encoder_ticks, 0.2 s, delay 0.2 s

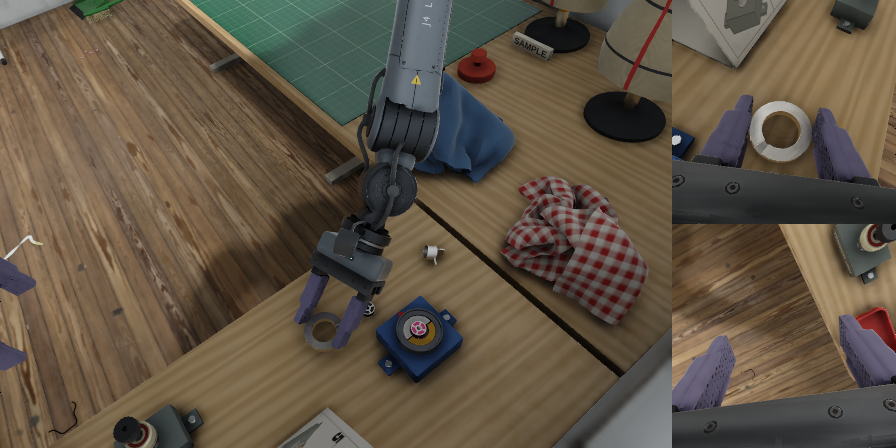R joints 80 13 -101 71 -63 2 -141, 535 -8 955, -1 23 -97, 95 31 7, 94. L joints 28 61 -78 81 4 10 -122, 506 341 828, 65 -48 -59, -59 -80 0, 55. Torso joints 537. Base. Camera 772 414 1408, -60 -7 -79, 1 100 -10
2956,2194,900,2855,1329,2075,447,94,2372,2741,1165,2965,2096,2164,659,55,537,0,0,2048

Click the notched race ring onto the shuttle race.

2955,2194,899,2854,1329,2074,446,94,2328,2771,1181,3070,2194,1961,755,43,538,0,0,2048
